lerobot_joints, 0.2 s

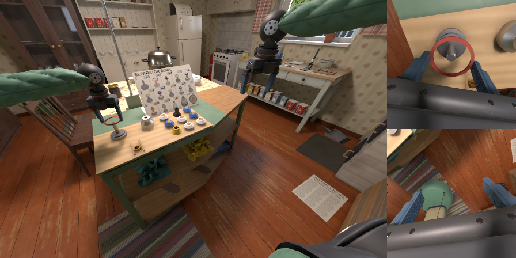R joints -15 126 23 119 123 -78 37, 602 -399 1054, 0 0 -100, 0 -100 0, 110. L joints 103 51 -99 106 -82 89 -126, 754 256 902, 0 0 -100, 0 -100 0, 76. Torso joints 487. Camera 139 -20 1262, 77 -18 -62, -23 -97 0
{"right_j1.pos": -14.7, "right_j2.pos": 125.9, "right_j3.pos": 23.2, "right_j4.pos": 118.9, "right_j5.pos": 123.0, "right_j6.pos": -77.9, "right_j7.pos": 37.3, "right_grip.pos": 100, "left_j1.pos": 103.5, "left_j2.pos": 51.2, "left_j3.pos": -99.4, "left_j4.pos": 106.4, "left_j5.pos": -82.0, "left_j6.pos": 88.6, "left_j7.pos": -125.5, "left_grip.pos": 69, "t1.pos": 487.1}

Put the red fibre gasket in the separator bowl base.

{"right_j1.pos": -14.7, "right_j2.pos": 125.9, "right_j3.pos": 23.2, "right_j4.pos": 118.8, "right_j5.pos": 123.0, "right_j6.pos": -77.9, "right_j7.pos": 37.3, "right_grip.pos": 100, "left_j1.pos": 101.3, "left_j2.pos": 51.4, "left_j3.pos": -100.0, "left_j4.pos": 107.0, "left_j5.pos": -83.9, "left_j6.pos": 86.8, "left_j7.pos": -125.2, "left_grip.pos": 65, "t1.pos": 487.0}
